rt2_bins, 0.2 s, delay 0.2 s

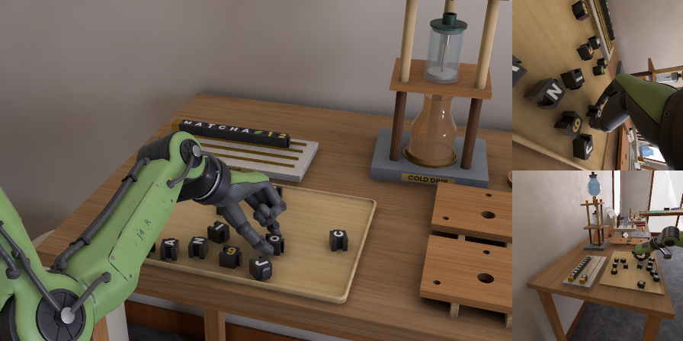R 470 -391 23, 10 -58 -81, 98 17 0, 12, tips 15 28 124, 15 66 126, 6 44 74, -10 40 66. Base. Camera -245 -778 596, 76 44 -49, 50 -87 0

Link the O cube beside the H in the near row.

0 128 128 128 142 131 106 255 128 130 127 128 127 127 128 128 127 128 128 127 128 128 128
